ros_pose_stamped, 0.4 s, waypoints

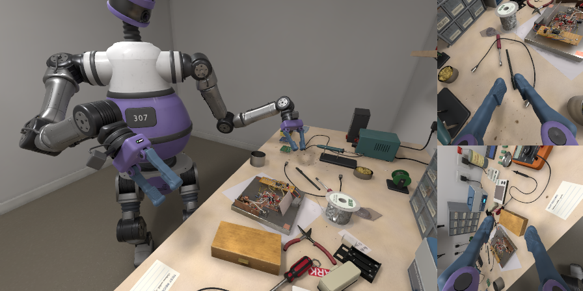R 625 104 208, 48 59 -65, -35 -55 -76, 60. L 314 633 104, 73 -1 -68, -1 -100 0, 17. Camera 971 146 466, -88 19 -43, 21 98 -1
right_pose: {position: {x: 0.6252, y: 0.1043, z: 0.2076}, orientation: {x: -0.867, y: 0.273, z: -0.153, w: 0.388}}
right_gripper: {position: 0.0598}
left_pose: {position: {x: 0.3137, y: 0.6326, z: 0.1037}, orientation: {x: 0.918, y: -0.005, z: 0.397, w: 0.001}}
left_gripper: {position: 0.0166}

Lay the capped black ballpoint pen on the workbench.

right_pose: {position: {x: 0.6255, y: 0.1041, z: 0.2072}, orientation: {x: -0.868, y: 0.270, z: -0.156, w: 0.386}}
left_pose: {position: {x: 0.2994, y: 0.6327, z: 0.1318}, orientation: {x: 0.917, y: -0.009, z: 0.398, w: 0.002}}
left_gripper: {position: 0.0696}
